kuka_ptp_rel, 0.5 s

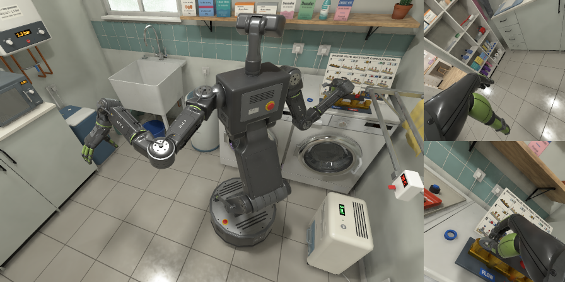R joints -10 21 97 106 54 -79 -38, 124 -701 979, 35 -29 -89, 67 -59 45, 3, tips 15 39 124, 23 57 125, 6 57 125, -10 42 56, -22 41 51. L joints 100 134 -82 111 52 -98 72, 75 698 1084, 0 -1 -100, 24 -97 1, 96, tips 15 12 123, 21 -106 124, 4 -106 125, -13 -107 122, -28 -104 102. Torso joints 472. Base. Camera -689 468 1700, 68 -25 -68, -39 -92 -5

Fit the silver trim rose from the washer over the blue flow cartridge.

R: PTP_REL {A1 6.38, A2 -7.57, A3 4.14, A4 2.25, A5 8.27, A6 11.51, A7 -12.17}
R: GRIP(0.0)
R: SET_ring({ring_x -0.3, ring_y 1.2, ring_z -0.6})
